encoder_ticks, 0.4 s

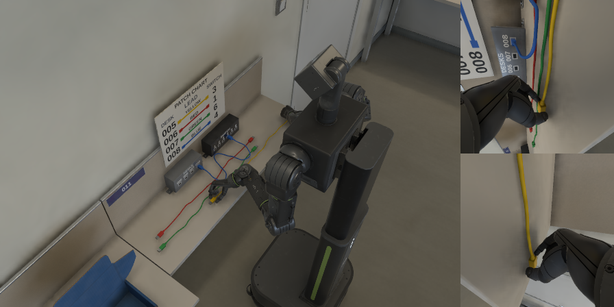R joints -8 44 -25 90 -29 -56 39, 405 -470 10, 0 -74 -67, 100 0 0, 16, tips 13 19 104, 13 59 105, 6 36 62, -9 34 55, -18 33 50. L joints -4 0 -31 87 -59 -73 27, 414 160 11, 1 73 -69, -100 2 0, 11, tips 12 -23 104, 13 -56 105, 5 -36 62, -8 -34 56, -18 -33 50. Torso joints 804. Base. Camera -285 932 1554, 39 -51 -77, -80 -59 -2
1951,2546,1765,3070,1720,1411,2493,16,13,19,104,13,59,105,6,36,62,-9,34,55,-18,33,50,1998,2048,1690,3035,1371,1214,2356,11,12,-23,104,13,-56,105,5,-36,62,-8,-34,56,-18,-33,50,804,0,0,2048

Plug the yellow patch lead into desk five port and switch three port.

1954,2545,1764,3064,1720,1415,2493,4,13,27,103,14,51,104,6,36,58,-9,34,52,-17,33,48,2001,2047,1689,3029,1370,1215,2358,3,12,-29,104,13,-51,105,5,-36,62,-8,-33,55,-18,-33,50,804,0,0,2048
